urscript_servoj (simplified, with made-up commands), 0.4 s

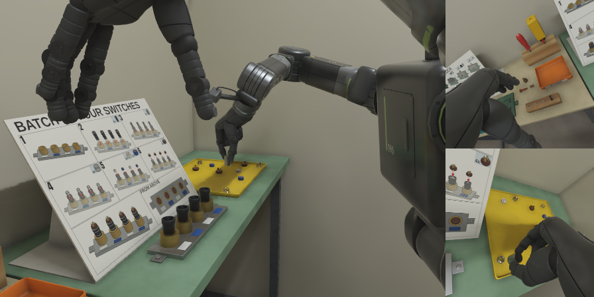R joints 118 48 -106 126 71 -104 125, 438 -238 115, 0 0 -100, 63 -77 0, 4, tips 15 33 123, 16 61 125, 7 44 63, -10 42 56, -22 42 51. L joints 106 71 -54 107 84 -102 33, 439 370 311, 0 0 -100, -100 0 0, 96, tips 15 12 123, 21 -106 124, 4 -106 125, -13 -107 122, -28 -104 102. Torso joints 216. Base. Camera 324 672 343, 13 -97 -22, -99 -13 -2
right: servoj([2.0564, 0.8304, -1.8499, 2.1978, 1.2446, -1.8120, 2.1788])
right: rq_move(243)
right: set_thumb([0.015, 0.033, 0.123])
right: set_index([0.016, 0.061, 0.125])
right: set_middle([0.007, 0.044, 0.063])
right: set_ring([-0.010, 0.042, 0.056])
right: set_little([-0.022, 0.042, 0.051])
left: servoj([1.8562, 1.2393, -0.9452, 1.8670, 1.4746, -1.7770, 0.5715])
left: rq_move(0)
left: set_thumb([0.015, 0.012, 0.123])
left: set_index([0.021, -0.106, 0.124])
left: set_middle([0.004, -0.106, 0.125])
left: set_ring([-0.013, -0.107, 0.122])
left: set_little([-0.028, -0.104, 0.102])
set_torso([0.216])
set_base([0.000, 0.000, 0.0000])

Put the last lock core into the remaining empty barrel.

right: servoj([2.0072, 0.5044, -1.7876, 2.0067, 1.2939, -1.8072, 2.2193])
right: rq_move(255)
right: set_thumb([0.017, 0.045, 0.120])
right: set_index([0.018, 0.049, 0.121])
right: set_ring([-0.010, 0.042, 0.057])
right: set_little([-0.021, 0.041, 0.051])
left: servoj([1.8593, 1.2379, -0.9436, 1.8651, 1.4762, -1.7805, 0.5711])
set_base([0.000, 0.000, 0.0006])
